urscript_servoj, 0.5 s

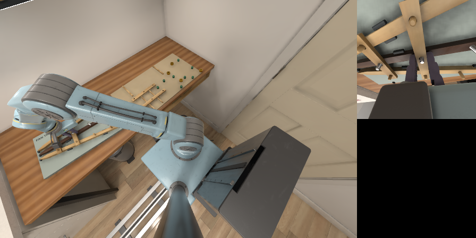R joints -39 56 0 73 -16 60 30, 555 397 924, 0 0 -100, -13 -99 0, 19. Torso joints 580. Base. Camera -17 140 1546, 30 -32 -90, -72 -69 0
servoj([-0.6751, 0.9732, 0.0013, 1.2701, -0.2833, 1.0517, 0.5268])
rq_move(187)
set_torso([0.580])
set_base([0.000, 0.000, 0.0000])

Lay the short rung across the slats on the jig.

servoj([-0.6751, 0.9753, 0.0013, 1.2721, -0.2815, 1.0462, 0.5286])
rq_move(151)
